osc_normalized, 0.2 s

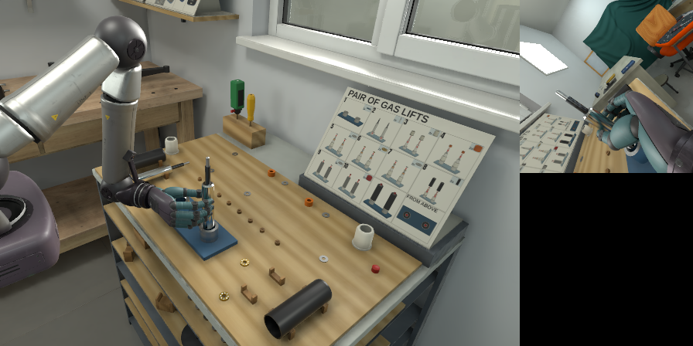R 457 -97 140, 91 -42 -3, -42 -91 3, 21, tips 15 29 124, 21 65 125, 4 66 125, -13 66 122, -28 64 109. Base. Camera 101 -680 629, 57 64 -52, 77 -64 5

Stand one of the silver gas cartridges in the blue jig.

[0.000, 0.001, -0.029, 0.000, 0.000, 0.000, 0.87, 0.000, 0.000, 0.000, 0.000, 0.000, 0.000, 0.000, 0.000, 0.000, 0.000, 0.000, 0.000, 0.000, 0.000, 0.000, 0.000, 0.000, 0.000]
